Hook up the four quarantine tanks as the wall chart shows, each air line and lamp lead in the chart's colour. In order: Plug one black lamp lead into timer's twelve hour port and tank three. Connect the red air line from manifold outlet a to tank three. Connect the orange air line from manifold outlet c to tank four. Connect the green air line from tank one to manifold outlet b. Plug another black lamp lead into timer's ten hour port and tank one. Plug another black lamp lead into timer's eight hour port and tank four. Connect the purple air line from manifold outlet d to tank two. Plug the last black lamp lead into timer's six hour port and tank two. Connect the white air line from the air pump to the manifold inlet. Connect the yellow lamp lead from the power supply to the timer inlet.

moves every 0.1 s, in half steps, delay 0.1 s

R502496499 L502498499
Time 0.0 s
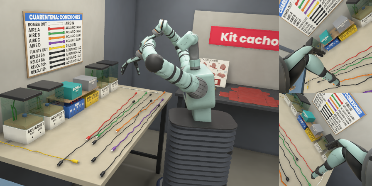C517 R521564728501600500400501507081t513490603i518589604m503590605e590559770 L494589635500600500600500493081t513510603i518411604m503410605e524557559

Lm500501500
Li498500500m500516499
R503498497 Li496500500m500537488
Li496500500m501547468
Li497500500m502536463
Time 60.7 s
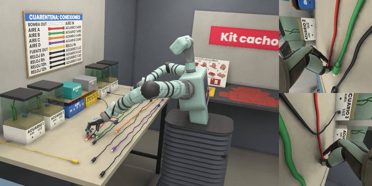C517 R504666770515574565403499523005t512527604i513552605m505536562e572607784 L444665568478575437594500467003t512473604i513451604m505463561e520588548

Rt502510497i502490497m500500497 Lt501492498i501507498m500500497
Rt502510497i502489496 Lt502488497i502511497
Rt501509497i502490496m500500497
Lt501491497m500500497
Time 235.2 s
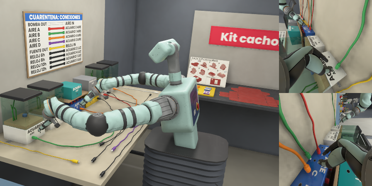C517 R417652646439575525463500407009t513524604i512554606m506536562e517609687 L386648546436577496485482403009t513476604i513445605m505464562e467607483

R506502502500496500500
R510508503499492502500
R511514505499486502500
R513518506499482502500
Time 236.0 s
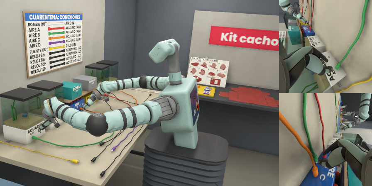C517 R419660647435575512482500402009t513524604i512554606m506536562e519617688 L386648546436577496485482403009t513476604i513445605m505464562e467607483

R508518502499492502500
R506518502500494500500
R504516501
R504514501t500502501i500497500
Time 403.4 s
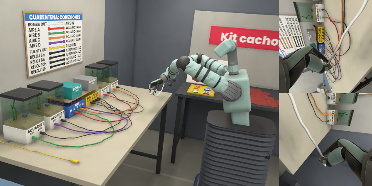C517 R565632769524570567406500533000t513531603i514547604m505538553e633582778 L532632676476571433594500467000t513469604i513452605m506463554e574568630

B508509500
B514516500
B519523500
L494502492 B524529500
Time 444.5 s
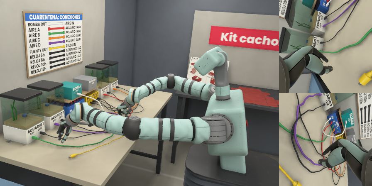C517 R487650608519593533414500551009t513525605i513554605m505537562e557596630 L416651526472593475566500425008t513475604i513446605m505463563e503605476

L508496502
hold
hold
B495500500
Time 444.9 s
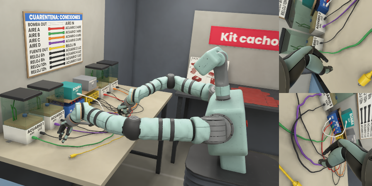C517 R487650608519593532414500551009t513525605i513554605m505537562e557596630 L417651526472593475566500425008t513475604i513446605m505463563e503605475

B483500500
R508492500500500500500 B469500500
B460501500
B461501500
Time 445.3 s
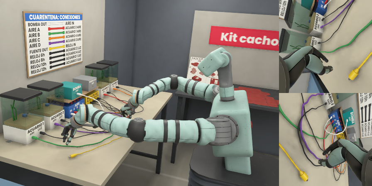C517 R499650604519593532414500551009t513525605i513554605m505537562e568596626 L428651522472593475566500425008t513475604i513446605m505463563e514605470

B472500500
hold
hold
hold
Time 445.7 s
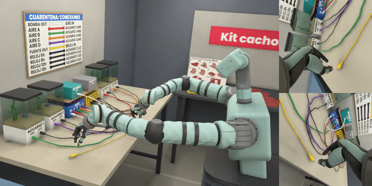C517 R505651601519593532414500551009t513525605i513554605m505537562e574597623 L435651520472593475566500425008t513475604i513446605m505463563e521606470

R502496499
hold
hold
hold
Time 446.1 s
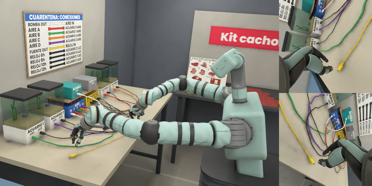C517 R506650601519593533414500550009t513525605i513554605m505537562e574596623 L435650520471593475566500425008t513475604i513446605m505463563e521605468

hold
hold
hold
L507494498
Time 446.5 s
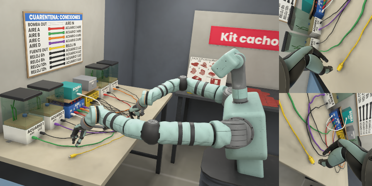C517 R505651601519593532414500551009t513525605i513554605m505537562e574596623 L434651520472593475566500425008t513475604i513446605m505463563e521605469

hold
hold
hold
hold
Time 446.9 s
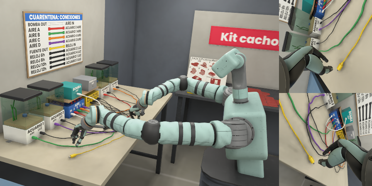C517 R505650601519593532414500551009t513525605i513554605m505537562e574596623 L435651520472593475566500425008t513475604i513446605m505463563e521605469

R502500501502500499500 L504500499498500501500
R502504499507500498500 L506502500497500505500
R501510496512500495500 L510508503493500511500
R501516496515500492500 L510516503488502513500
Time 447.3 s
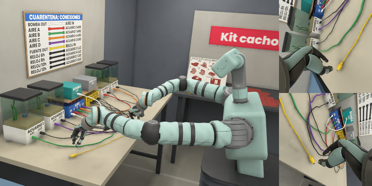C517 R505652601521590537414500551009t513525605i513554605m505537562e573597621 L435652520468591472566500425008t513475604i513446605m505463563e521606468

R501518496517498490500 L508520502486502515500
R499518498519498491500 L508518502485502517500
R501518498517500490500 L510516503488502515500
R501516496515500492500 L508516502490500514500
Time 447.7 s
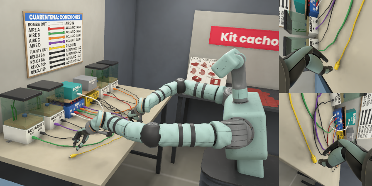C517 R505657601528583548413500550009t513525605i513554605m505537562e569600615 L436657520457583464565500424008t513475604i513446605m505463563e521607467

R503514497515498492500 L506514502490500514500
R502512499514498493500 L508512502489500511500
R502512499512498495500 L508510502491502510500
R502512499510500494500 L506510502494502509500
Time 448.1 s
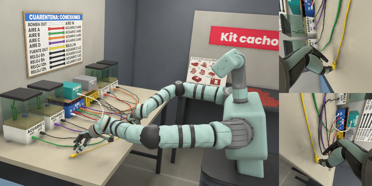C517 R505660601532576557413500549009t513525605i513554605m505537562e566602610 L436660520450576458564500423008t513475604i513446605m505463563e521610467

R502514499 L504514499495500505500
R502518499502500499500 L504518499497500503500
R502516501 L504516499
R502510501t500502500i500498500m501500500 L504510501t500498500i500502500
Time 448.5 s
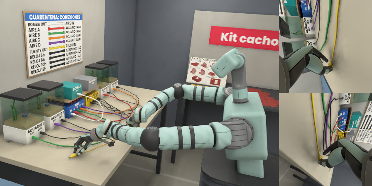C517 R504664601534573559413500549009t513525605i513554605m505537562e565605608 L436664520448573456564500423008t513475604i513446605m505463563e521612467

R504506501t500504499i500497499 L504504501t500497499i501503499m500500499
R504504501t500502500i500498500 L504502499t500498500i500501500m499500500
Rt500503499i500498499 Lt500498500i500502500m500500499
Rt501506498i501494498m500500498 Lt500494499i500505499m500500498
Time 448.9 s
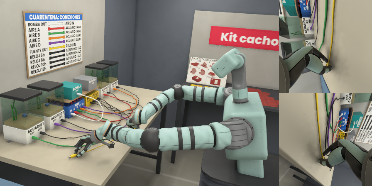C517 R504665601534573559413500549005t512527604i513552605m506537562e565606607 L436666520448573457564500423005t513473604i513448605m505463562e521613468

Rt501509497i501491497m500500497 Lt501493498i501508498m500500497
Rt501507498i501493498 Li501506498
Rm500500497 Lt500499500i500501500m500500497
Rm500500497
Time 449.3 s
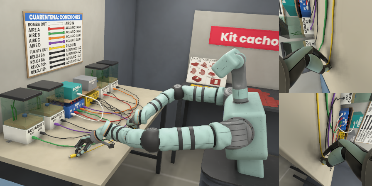C517 R504666601534573559413500549000t513532603i514548604m506537559e565606607 L436666520448573457564500423000t513469603i514452604m505463559e521613468

Lm500500497
Rm500500497 Li500501500
Ri501495499 Lt500498500m500500499
Rm500500498
Rm500500498
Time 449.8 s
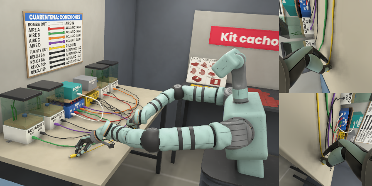C517 R504666601534573559413500549000t513532603i514548604m506537555e565606607 L436666520448573457564500423000t513470604i513452605m505463556e521613468

Rt501505499 Li500502499
Rm500501498 Lt500497499
hold
Ri501494498 Li500502500
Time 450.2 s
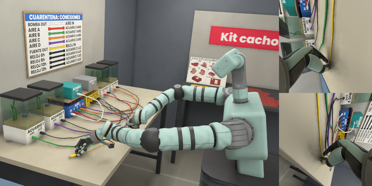C517 R504665601534573559413500549000t513532603i514548604m506537553e565606607 L436666520448573457564500423000t513469604i513452604m505463556e521613468

hold
hold
hold
hold
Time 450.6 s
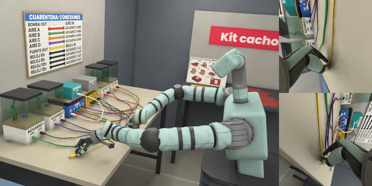C517 R504665601534573559413500549000t513532603i514548604m506538553e565606607 L436666520448573457564500423000t513469604i513452605m505463556e521613468

R504492499 L504486501
R502482499 L506474502
R502466499t500504499i500496499 L510450503500498500500
R503452497500498500500t500501500i500499500 L515430500500494500500e497462497
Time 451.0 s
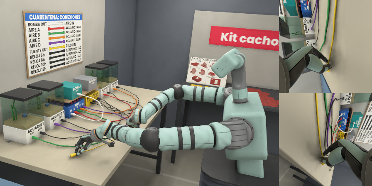C517 R504663601534573559413500549000t513532603i514548604m506538553e566604608 L437662521448573456564500423000t513469604i513452605m505463556e521610466

R501438496502494501500m500499502 L524414496499484502500
R503426497502492501500m500499503 L535404495498476501500i501504499
R503418497502490499500 L546404492498472499500t501496499i501505498
R501416498502490499500m500500502 L556410486498468499500t501495499i501506498m500500499
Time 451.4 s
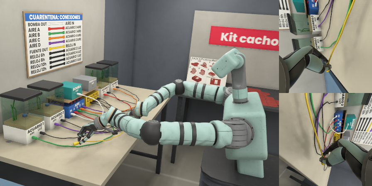C517 R504649600530573562411500545000t513531604i514548605m506537555e567595610 L442643519453573450574500432000t512469604i514452605m505463556e521600464

R503418497502490499500 L568422479498468501500t501494498i501506498m500500498e504454493
R504420499502492499500 L575432475498468501500t501493498i501507498
R504428501502492499500 L576442471498470499500t501492498m500500498
R503438503502492501500 L574454472496472499500m500499498
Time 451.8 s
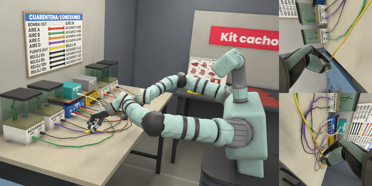C517 R504632600527571565408500538000t513531604i514548605m506537556e569586612 L457627514465572440587501451000t513468604i514453605m505463555e522590459

R505450503500494500500 L563468475496476499500i501508497
R507462506500496500500 L551478480498482499500t501492497
R505474505 L536486489498488499500
R503484503500498500500 L523492492498492499500
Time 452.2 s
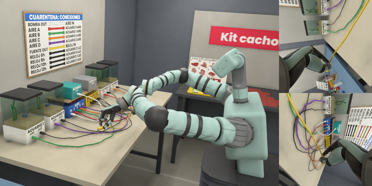C517 R504622601524571566406500534000t513531604i514548605m506537556e571582614 L470622509474571435593501464000t512468604i514453605m505462553e523585457

R504492501 Lt501493498i501507498
L504496499t501496499i501504499
L504496501501498498500t501497499i501503499m500501502
hold
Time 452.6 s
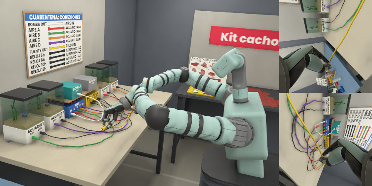C517 R504621601523571566406500533000t513531604i514548605m506537556e572581614 L472621508476571433594500466000t512468604i514453605m505462553e524584457

Lm500501503
hold
hold
B501499500
B506495500
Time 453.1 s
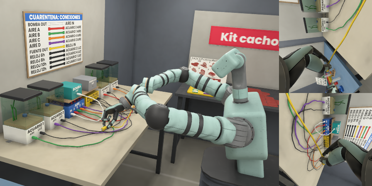C517 R504621601523571566406500533000t513531604i514548605m506537556e571581614 L472621508477571434594500467000t513468604i514452605m505463556e523584458

B514488500
B521482500
B528477500
B534472500
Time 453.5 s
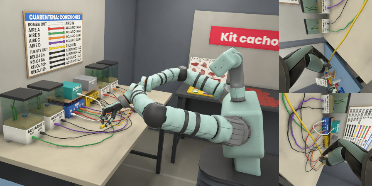C517 R500621609523571566406500533000t513531604i514548605m506537556e566582624 L467621516477571434594500467000t513468604i514452605m505463556e517585468

B539468500
B543464500
B547461500
B550459500
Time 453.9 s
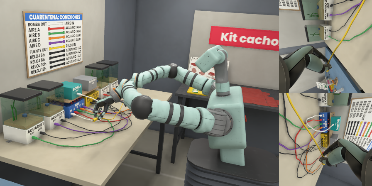C517 R488621629523571567406500533000t513531604i514548605m506537556e553582645 L455621536477571434594500467000t513468604i514452605m505463556e505585489

B552457500
B552457500
B552457501
B550458501
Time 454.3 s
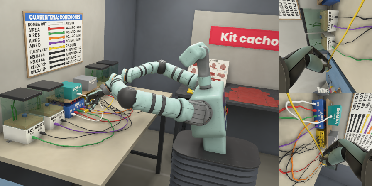C517 R472622655523571566406500533000t513531604i514548605m506537556e538581671 L440621562477571433594500467000t513468604i514452605m505463556e490584514

B547461500
B544464500
B540467500
B535471500
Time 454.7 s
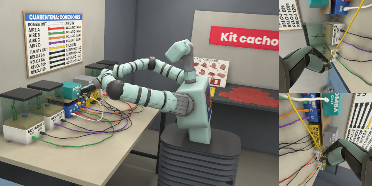C517 R459622678523571566406500533000t513531604i514548605m506537556e524581693 L426621585477571433594500467000t513468604i514452605m505463556e477584536

B529476500
B522482500
B515488500
B508493500
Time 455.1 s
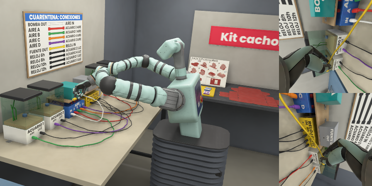C517 R451622691523571566406500533000t513531604i514548605m506537556e518581704 L418621598477571433594499467000t513468604i514452605m505463556e470584547

L504496493
hold
hold
R500498500
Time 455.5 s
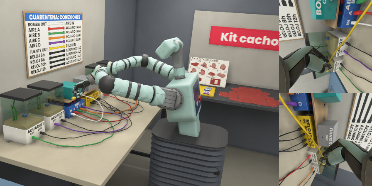C517 R450621692523571567406500533000t513531604i514548605m506537556e517581705 L418621599477571434594500467000t513468604i514452605m505463556e470584548

hold
hold
hold
hold
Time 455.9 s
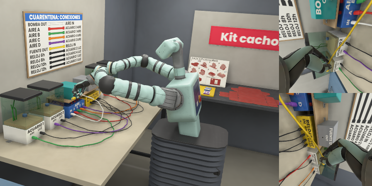C517 R450621692523571566406500533000t513531604i514548605m506537556e517581705 L417621599477571433594500467000t513468604i514452605m505463556e469584548

R505496495500496500500 L508496508
R506498493500492500500 L511496522500502500500
R506500493500488500500 L518496540500510500500
R506500493500482500500 L526498557500518500500
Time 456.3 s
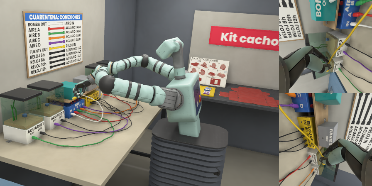C517 R450621691520571567404500529000t513531604i514548605m506537556e518582706 L419621602476571434594500465000t513468604i514452605m505463556e469584551

R506500493498474501500 L530498564500526500500
R503502495498468501500 L531498568502534501500
R503506497500468500500 L531498568502536501500
R501506498500466500500 L532500567502536499500t500496499i500505499
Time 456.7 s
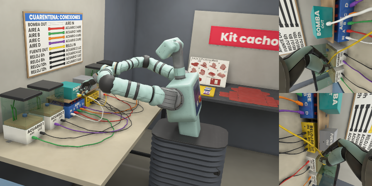C517 R450623689506572570400500508000t513531604i514548605m506537556e521585713 L424621617462571441584500446000t513468604i514452605m505463556e468586556

R498506499498466499500 L532502567501536498500t500495498i500506498
R499506502498466499500t500503499i500497499 L530502566500536500500t501494498m500500499
R499504504498466501500t500502500i500498500 L530504566502536501500t501493498i501507497m500499498
R497504503498468501500 L530504566502536499500t501492498i501508497m500500498
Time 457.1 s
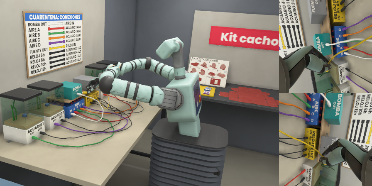C517 R449625689488572568402500482000t513531604i514548605m506537556e527590721 L430622632448572454566499425000t512468604i514453605m505463556e468589561

R498504501500468500500 L530508566502536499500t501491497m500500498
R498504501500466500500t500503499i500497499 L528510565502536499500m500500498
R497504503498466499500t500502499i500498499 L527512563501536498500
R497504505498466499500t501504499i501496499 L525514563501536498500
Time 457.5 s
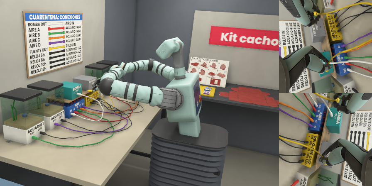C517 R447626690471572562409500458000t513532604i513548605m506537556e532593727 L436625648438573470543500410000t512468604i514453605m505463553e467593567

R497504503498466499500t501505499i501495499 L525520563502538499500
R497504503498466499500t501506498i501494498m500500499 L523524560502538499500
R495502503498466499500t501507498i501493498m500500498 L517534552502536501500
R495502505500466500500t501508497i501492497 L512546547502536501500e501534513
